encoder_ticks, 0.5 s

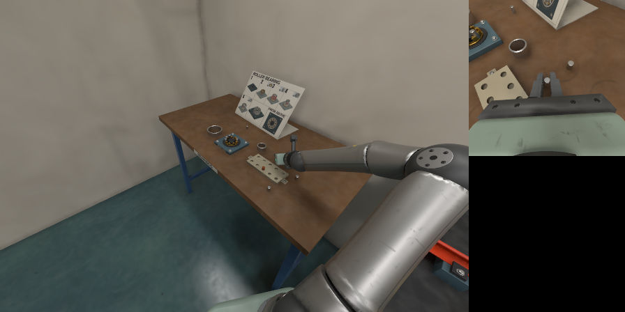R joints 71 45 60 117 -145 20 -73, 626 -204 30, 80 -7 -59, -9 -100 0, 13. Torso joints 431. Base. Head -10 40. Camera 16 135 592, 75 -13 -64, -18 -98 0
2858,2562,2729,3382,396,2272,1223,13,431,0,0,2048,1933,2504

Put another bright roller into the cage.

2852,2511,2723,3376,434,2236,1225,0,431,0,0,2048,1933,2504
